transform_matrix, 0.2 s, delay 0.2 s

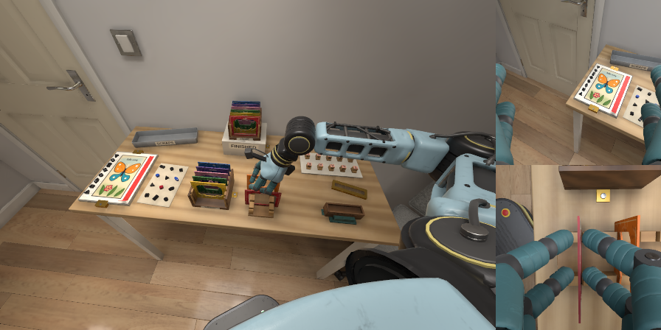R 413 -195 946, 20 34 -92, 87 -50 0, 6, tips 19 -11 131, 19 11 131, -19 11 131, -19 -12 131. L 412 403 1244, 93 -4 -36, -4 -100 1, 112, tips 19 66 131, 19 -66 131, -19 -66 131, -19 66 131. Base. Head -24 49. Camera 122 -32 1419, 60 -27 -75, -41 -91 0
right matrix: 0.461 0.865 0.198 0.413 0.798 -0.502 0.335 -0.195 0.389 0.003 -0.921 0.946; gripper: 0.006; thumb: 0.019 -0.011 0.131; index: 0.019 0.011 0.131; middle: -0.019 0.011 0.131; ring: -0.019 -0.012 0.131
left matrix: 0.358 -0.042 0.933 0.412 -0.006 -0.999 -0.043 0.403 0.934 0.010 -0.358 1.244; gripper: 0.112; thumb: 0.019 0.066 0.131; index: 0.019 -0.066 0.131; middle: -0.019 -0.066 0.131; ring: -0.019 0.066 0.131
base: 0.000 0.000 0.000
head: -0.418 0.854

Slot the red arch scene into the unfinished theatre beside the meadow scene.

right matrix: 0.461 0.865 0.197 0.413 0.794 -0.501 0.344 -0.198 0.397 -0.002 -0.918 0.945; ring: -0.019 -0.011 0.131
left matrix: 0.358 -0.041 0.933 0.413 -0.006 -0.999 -0.042 0.403 0.934 0.010 -0.358 1.244
head: -0.416 0.854
